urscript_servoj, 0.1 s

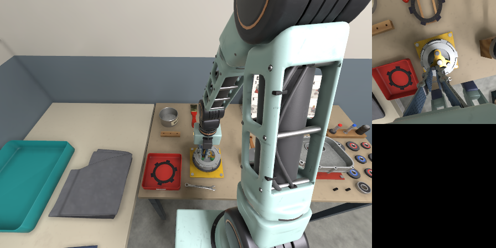R joints -13 22 -1 137 1 21 11, 345 67 120, 0 0 -100, -1 -100 0, 12. Torso joints 401. Base. Camera -4 137 752, 63 1 -77, 2 -100 0
servoj([-0.2305, 0.3917, -0.0225, 2.3931, 0.0238, 0.3615, 0.1973])
rq_move(232)
set_torso([0.401])
set_base([0.000, 0.000, 0.0000])

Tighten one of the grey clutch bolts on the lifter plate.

servoj([-0.2815, 0.3934, -0.0732, 2.3908, 0.0799, 0.3634, 0.3447])
rq_move(255)
